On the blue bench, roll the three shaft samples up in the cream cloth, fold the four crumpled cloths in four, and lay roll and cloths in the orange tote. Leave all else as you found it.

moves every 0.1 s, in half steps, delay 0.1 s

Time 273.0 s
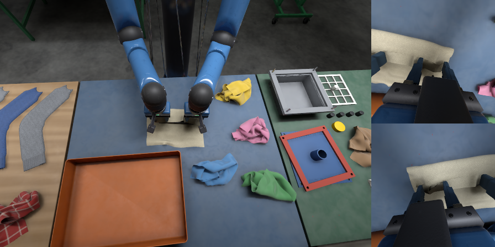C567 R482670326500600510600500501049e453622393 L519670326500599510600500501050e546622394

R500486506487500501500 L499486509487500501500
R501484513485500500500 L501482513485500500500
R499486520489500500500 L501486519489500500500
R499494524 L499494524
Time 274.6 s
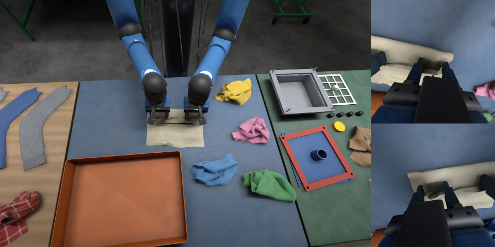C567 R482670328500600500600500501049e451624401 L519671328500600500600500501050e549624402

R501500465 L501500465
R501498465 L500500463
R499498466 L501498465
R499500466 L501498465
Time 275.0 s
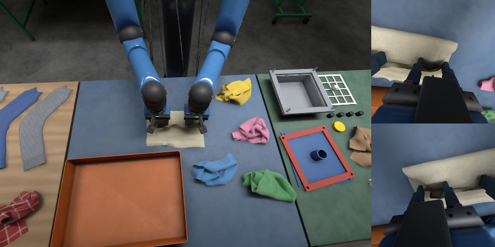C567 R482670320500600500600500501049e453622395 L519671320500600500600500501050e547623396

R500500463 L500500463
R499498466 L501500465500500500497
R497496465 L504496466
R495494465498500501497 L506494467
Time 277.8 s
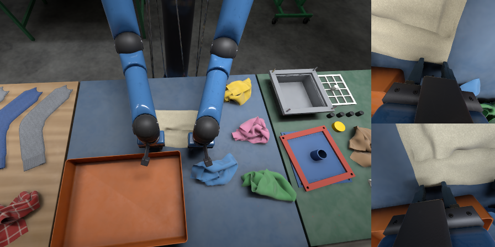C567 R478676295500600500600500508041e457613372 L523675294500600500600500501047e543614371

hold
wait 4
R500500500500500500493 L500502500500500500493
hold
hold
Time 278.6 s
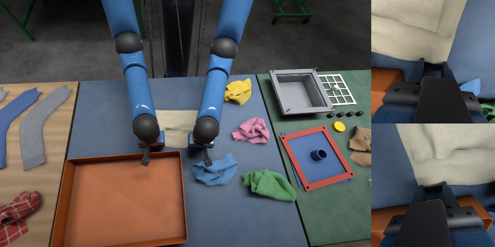C567 R478676295500600500600500508044e457613372 L523675294500600500600500501045e543614371

R500502500500500500504 L501502502500500500504
hold
hold
R500500500500500500495 L498502501500500500494
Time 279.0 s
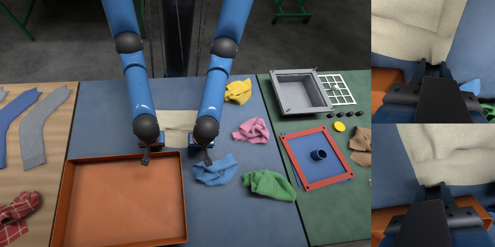C567 R478676295500600500600500508037e457613372 L523675294500600500600500501038e543614371

R503500501
R504502500500500500490 L496502500500500500490
R506502500 L494502500
R506500500500500500490 L494502500500500500493
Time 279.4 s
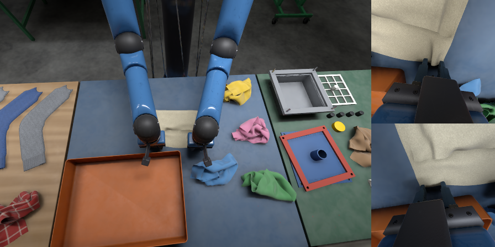C567 R478676295500600500600500508032e457613372 L522675294500600500600500501029e543614371

R506502500500500500493 L494502500
R506502500500500500490 L496502500500500500496
R504502500 L496502500
R504500500500500500490 L494502502500500500494
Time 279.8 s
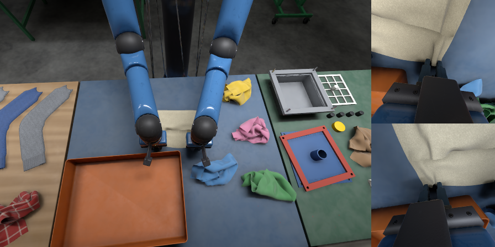C567 R480676295500600500600500508019e458613371 L521675294500600500600500501018e542614371

R504500500 L494502500
R504502500500500500494 L496502500500500500494
R504502500500500500494 L496502500500500500494
R507500501500500500495 L494502500500500500495
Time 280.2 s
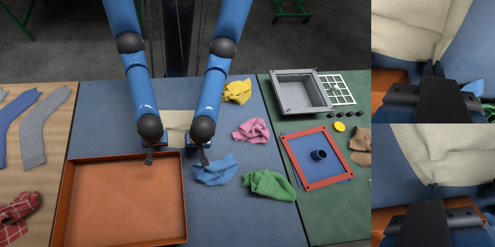C567 R481676295500600500600500508002e458613371 L520675294500600500600500501009e542614371

R511500500 L489502500500500500495
R511502500 L490502502
hold
L498502501
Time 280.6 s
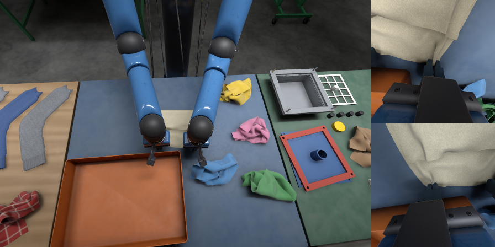C567 R483676295500600500600500508001e459613371 L518675294500600500600500501009e541613371

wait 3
R500496500500502500500 L499498503
R500490500500504500500 L500492504
R499482503497508499500 L500484506
R499476509496510500500 L500478511497500499500
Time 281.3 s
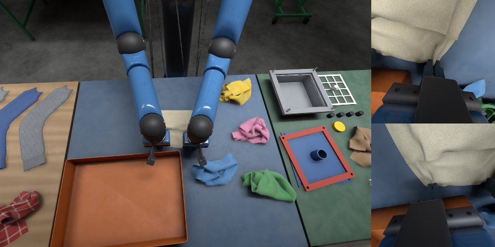C567 R483675295500600500600500506001e459613371 L518675295500600500600500501009e541614371

R500472515491506499500 L499472518491500499500
R499468520487504501500 L499468524487500499500
R500468526485502500500 L500468526485500500500
R500472528483500500500 L500472528485500500500
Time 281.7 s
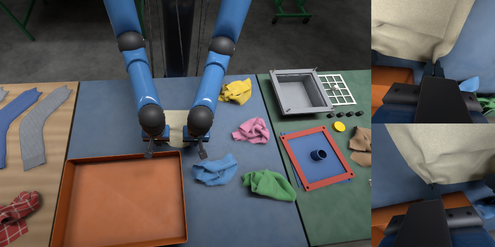C567 R482669298500600494600500501001e457616377 L518669298500600494600500501009e542617378

R499476530483500500500 L501476530483500500500
R499480530483500500500 L500478532483500500500
R500484532483500500500 L501482534483500500500
R499484535485500500500 L499486535483500500500
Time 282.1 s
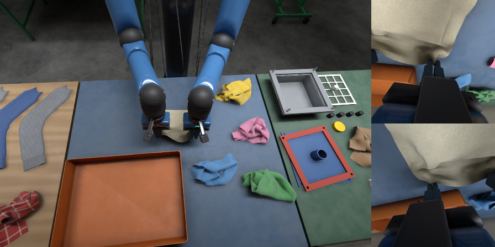C567 R482663305500598479600500501001e454622392 L518663306500598480600500501009e546622393

R500486537485500500500 L499486535485500500500
R500488537483500500500 L500488537484500498500
R500494537483500500500 L500492537482500499500
R500498537482500499500 L500496537481500501500
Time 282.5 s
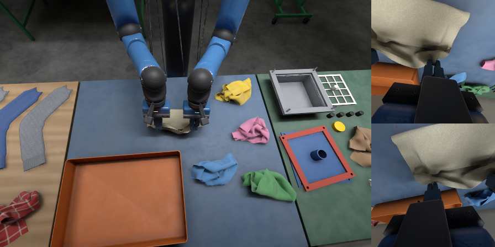C567 R482660312500595468600500501001e451624402 L518660312501595469600500501009e548624402

R500500537480500499500 L500502537481500501500
R500504537480500499500 L498504538480500499500
R500506537480500499500 L500506537480500499500
R500506537480500499500 L500506537481500501500
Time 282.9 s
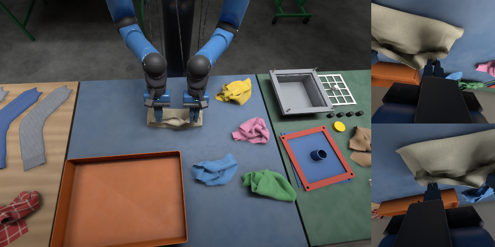C567 R482660320500589455600500501001e445625415 L518660321501589455600500501009e555625416

R499510535480500499500 L500508537481500501500
R499514535480500499500 L499512535480500499500
R500516532482500499500 L500516532480500499500
R500516532483500500500 L500520532483500500500
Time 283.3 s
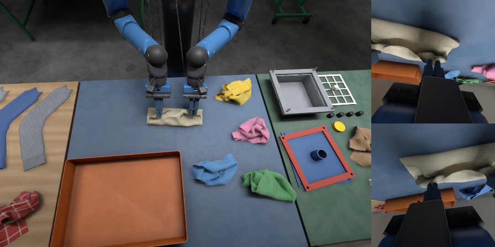C567 R482662328501582442600500501001e436623427 L518662329501582442600500501009e563623427

R500518532483500500500 L501520534483500500500
R500518532485500500500 L500518532485500500500
R499516529489500500500 L499514529489500500500
R499512524493500499500 L499512524494500500500
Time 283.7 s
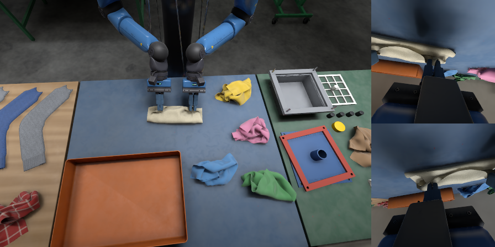C567 R482666335501574432600500501001e427621433 L518666336501574432600500501009e573620433

R500508517496500500500 L500508517496500500500
R500506511 L501506513
hold
R499502503500500500500
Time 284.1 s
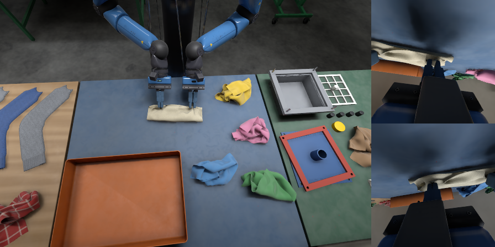C567 R482668339501571429600500501001e423619435 L518668340501571430600500501009e577619434

hold
R500502500
hold
R500502500500500500514 L500500500498500501510
R500500500 L500500500498500501508
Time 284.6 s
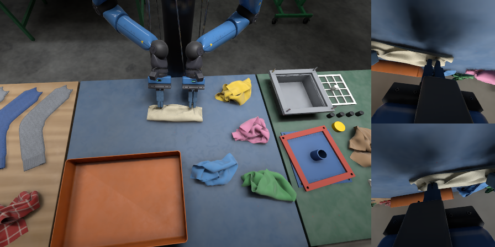C567 R482668340501570429600500501001e422619435 L518668340501571430600500501009e577619434

L500498500
hold
hold
hold
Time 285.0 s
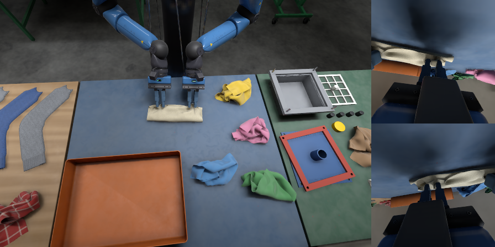C567 R482668340501570429600500501015e422619435 L518668340501570429600500501017e577619434

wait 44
R498500501500500500512 L502500499500500500512
R496498500 L506498500
R491498499500500500524 L509498501500500500524
R489498500 L512498502
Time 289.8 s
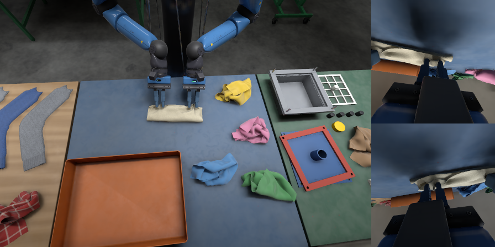C567 R481668340501570429600500501024e422619435 L519668340501571429600500501029e577619435

R488500503502500499500 L512500504502500499500
R492500507 L507502508
R495502515504500500500 L504502516504500500500
R495504526507500501500 L503502525506500500500
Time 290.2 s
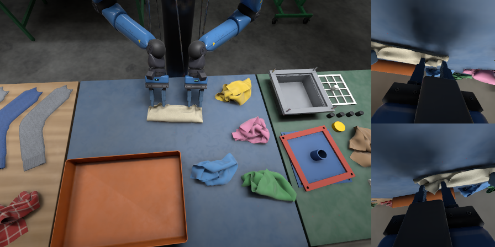C567 R479668341501571430600500501039e422618437 L521668341501571430600500501041e578618436

R495500530513500501500 L505498528513500499500
R496490527520500501500 L505490528520500501500
R497480520523500499500 L500482522524500501500
R500474511523500499500 L498476512524500501500
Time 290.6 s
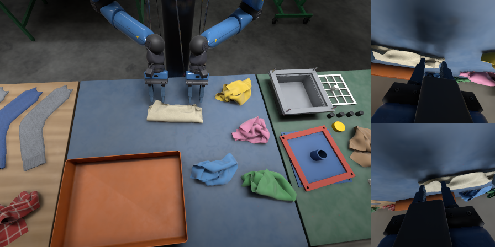C567 R478667347501579438600500501039e420618438 L522667347501579439600500501041e580617438

R501472504524500501500 L499472503523500499500
R500470500522500502500 L500470500522500500500
R499472498520500501500 L499472498520500501500
R499480498513500501500 L499480498515500500500
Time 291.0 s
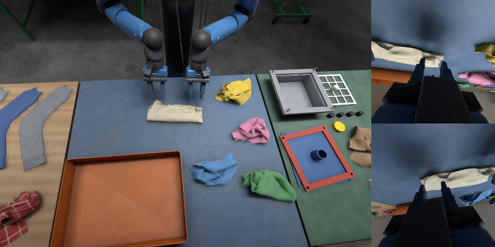C567 R478660348501588453600500501039e426620436 L521660348500588453600500501041e574619436

R500488500509500501500 L502488499508500499500
L500494500
R500498500
hold
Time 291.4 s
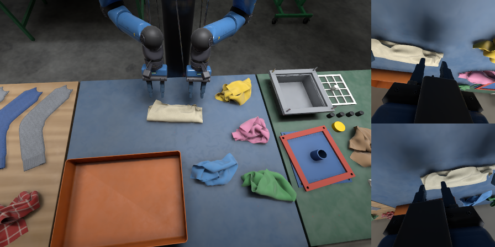C567 R478658348501591458600500502039e430621434 L521658348500591458600500501041e570621434

hold
R499500498499504498500 L506496498501496502500
R499500498501510497505 L514494497501492504503
R501500497504514494500 L524490495500486506500
R503498497505518491510 L534486493499482509506
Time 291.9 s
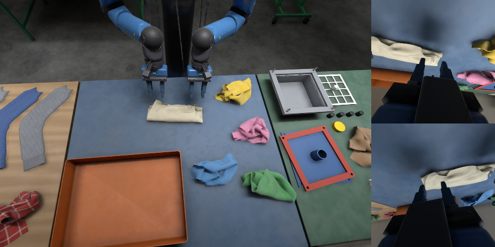C567 R478658347500591458600499498039e430621434 L523658348500591458600501504041e570621435

R503498497507526491500 L545482488499476513500
R502500495506532489509 L552478485499472513500
R504500494508532488500 L555478487499470513500
R506500493508532488505 L555480487501468514504
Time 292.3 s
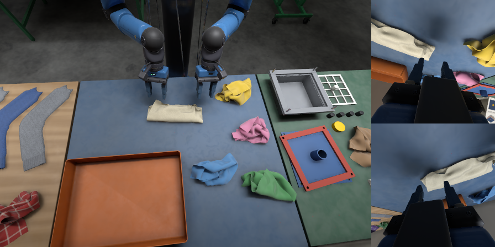C567 R479658346499593462598492479054e433622431 L532654345500591458597510521047e566620440

R508500493508534488500 L553482487501468514500
R508502493509534490504 L551484488501468513500
R512502491507534491500 L549488489501468513500
R515504490508534493505 L549490489503468512503
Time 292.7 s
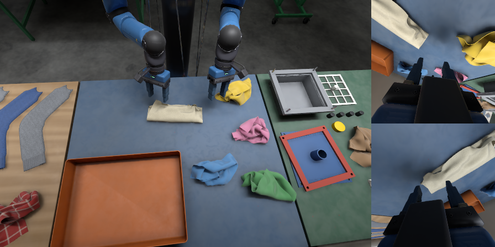C567 R480658345499595468588486455063e437623426 L544650342500591458588520543051e559620442

R517504489510532492500 L548492490503468512500
R519504488510532492504 L548492490503468512500
R522506489509534494500 L548492490503468512500
R523506488509534494505 L547492488503470512500
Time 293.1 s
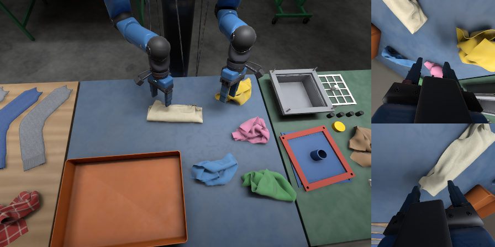C567 R484659342498597475573485433072e441624420 L554648340500592460572527564054e553621439

R523506488510534494500 L548492490503470512500
R523506488510534494504 L548492490503468512503
R525506488511534496500 L548492490503468512500
R525506488511534496504 L548492490503468514504
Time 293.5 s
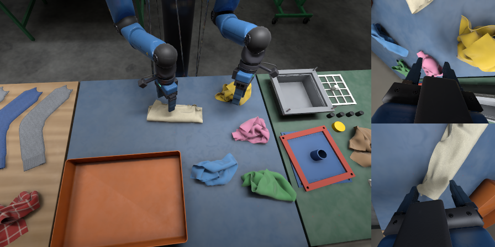C567 R490661340496599484549488414081e448625410 L566646337501593462549533581054e549623430

R525506488509534494500 L548492490503468514500
R523506488509534494505 L546492490503468512506
R525506488510534494500 L546492490503468512500
R523506488510532494503 L546492490503470512500
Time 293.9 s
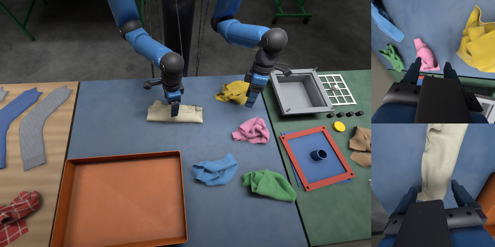C567 R495662337497600492528493404090e452624405 L575645335500593464528535590060e549624424

R520504490509528494500 L539494491502474510500
R516502491506524498500 L531494492501478508500
R512502493504516499500 L522494496502484506500
R507502497503510497500 L514496499501490504500
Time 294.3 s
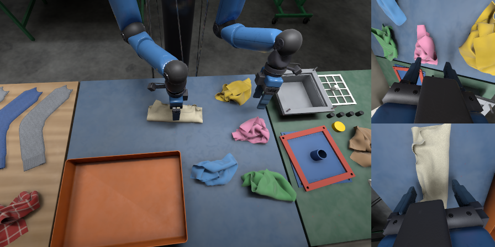C567 R499664335499600499506499400093e455623400 L584643333499594465506535593060e551625417

R504500499
hold
hold
hold
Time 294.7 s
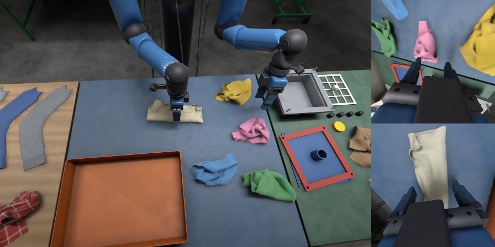C567 R500664334500600500501500400093e456623398 L586643333499594466502534594060e552625415

R500502500
R500506500
R499512498
R499516498
R499520498
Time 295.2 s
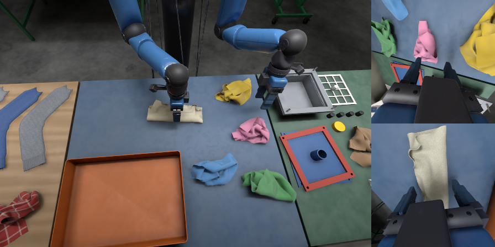C567 R500666334500600500501500400093e456623399 L586643333499594466502534594060e552625415

R500526500
R500528500
R500526500
R500522500
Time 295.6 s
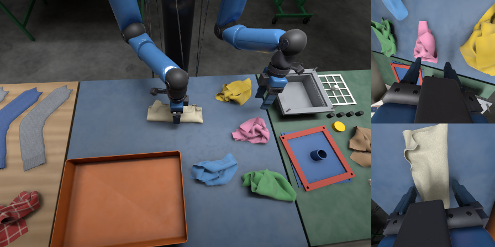C567 R500671334500600500501500400093e456623399 L586643333499594466502534594060e552625415

R500518500
R500512500
R500506500
R500504500
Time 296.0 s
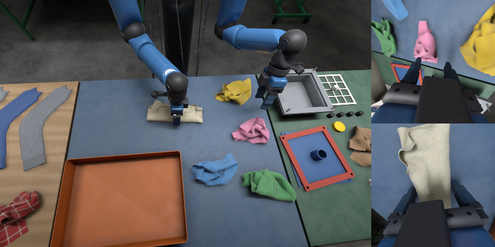C567 R500675334500600500501500400093e455623399 L586643333499594466502534594060e552625415

hold
hold
hold
R500498500500500500497
hold
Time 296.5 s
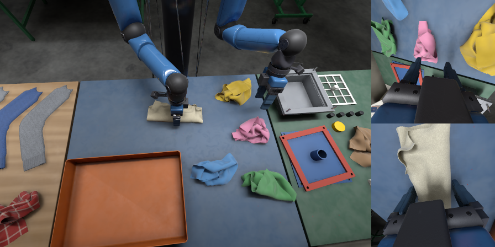C567 R500675334500600500501500400093e455623399 L586643333499594466502534594060e552625415

R500500500500500500497
R500500500500500500497
R500500500500500500496
hold
